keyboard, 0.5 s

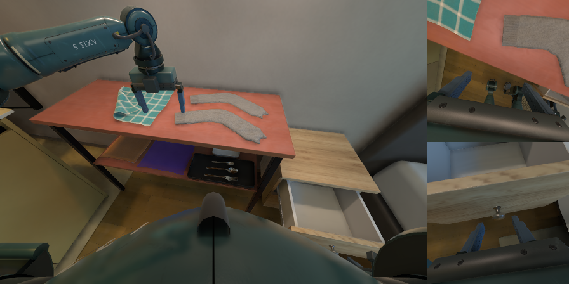R 480 701 41, 20 83 52, 98 -13 -17, 60. L -159 263 391, 0 100 0, 100 0 0, 110. Base. Head 0 47. Camera 1171, 0 73 68, 100 0 0

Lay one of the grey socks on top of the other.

R> a30 r88 w9 k14 e1 j9
